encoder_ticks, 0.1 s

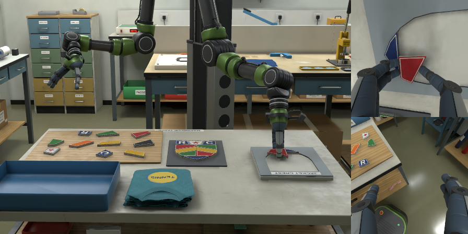R joints 11 0 99 56 -99 43, 543 -150 998, 54 36 -76, 52 -85 -2, 126, tips 0 -75 146, 12 74 147, -12 74 147. L joints 92 14 74 20 -64 134, 78 728 890, -14 -9 -99, 61 78 -15, 39, tips 0 28 145, 12 -29 146, -12 -26 146. Torso joints 780. Base. Camera 1111 1886 1435, -46 -84 -27, -87 48 0
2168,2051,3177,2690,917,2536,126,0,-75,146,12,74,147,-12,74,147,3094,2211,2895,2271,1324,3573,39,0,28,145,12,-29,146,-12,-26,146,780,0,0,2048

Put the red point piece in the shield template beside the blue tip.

2168,2051,3177,2690,917,2536,126,0,-75,146,12,74,147,-12,74,147,3094,2211,2885,2273,1333,3569,24,0,23,144,12,-23,145,-12,-24,146,780,0,0,2048
